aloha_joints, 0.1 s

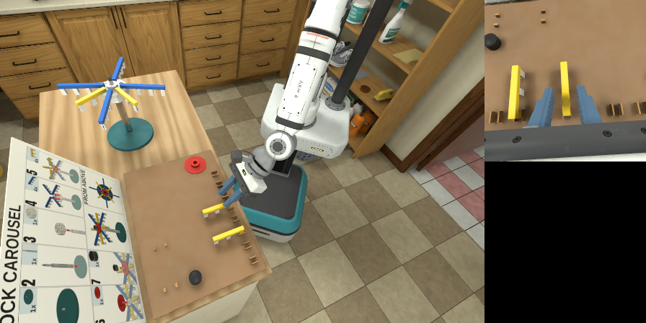R joints 5 19 128 -85 26 -59, 550 -144 967, 41 -48 -77, -76 -66 0, 30. Torso joints 494. Base. Camera 892 -51 1605, -60 -10 -80, -28 96 9
[0.094, 0.333, 2.233, -1.484, 0.454, -1.031, 0.27, 0.494, 0.000, 0.000, 0.000]

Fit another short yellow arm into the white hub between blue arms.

[0.089, 0.338, 2.236, -1.497, 0.453, -1.013, 0.27, 0.494, 0.000, 0.000, 0.000]
